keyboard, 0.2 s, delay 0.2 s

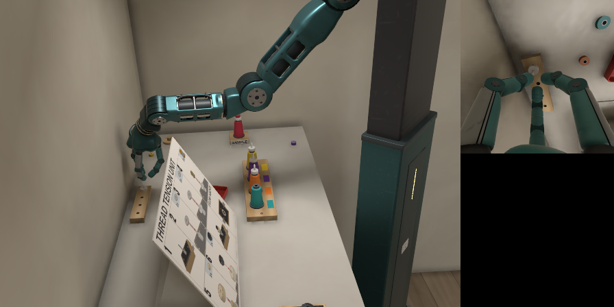R -299 744 1264, -10 99 0, 72 7 -69, 14, tips 0 -15 152, 13 8 153, -14 8 152. Base. Camera 822, -3 48 88, 100 6 0

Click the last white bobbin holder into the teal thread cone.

> a6 f9 w1
